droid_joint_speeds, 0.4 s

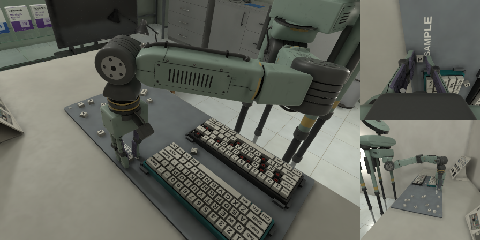R joints -41 101 89 84 -101 -92 41, 801 -12 30, 0 0 -100, -99 -10 0, 26. Torso joints 619. Camera 949 334 440, -51 -59 -62, -79 60 8

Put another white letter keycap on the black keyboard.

[0.00, 0.00, 0.00, 0.00, 0.00, 0.00, 0.00, 0.89, 0.000]
